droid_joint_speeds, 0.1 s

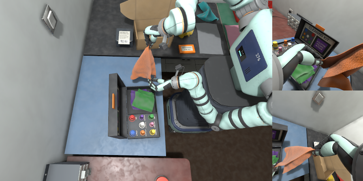R joints 118 36 -84 85 129 -129 158, 529 -49 362, -1 0 -100, 73 -68 -1, 0, tips 14 36 105, 18 42 106, 4 38 106. L joints 23 4 -31 119 4 -91 144, 511 34 185, 66 -63 -40, -62 -77 19, 0, tips 13 -34 106, 19 -43 106, 6 -40 105. Torso joints 265. Base. Camera 601 379 870, -2 -39 -92, -100 1 2

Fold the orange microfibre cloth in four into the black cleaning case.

[-0.16, 0.34, 0.16, 0.43, -0.17, 0.10, -0.18, 1.00, 0.000, 0.000, 0.000, 0.000, 0.000, 0.000, 0.000, 0.000, 0.000, 0.19, 0.19, -0.06, 0.05, 0.40, -0.19, -0.31, 1.00, 0.000, 0.000, 0.000, 0.000, 0.000, 0.000, 0.000, 0.000, 0.000, 0.006, 0.000, 0.000, 0.00]
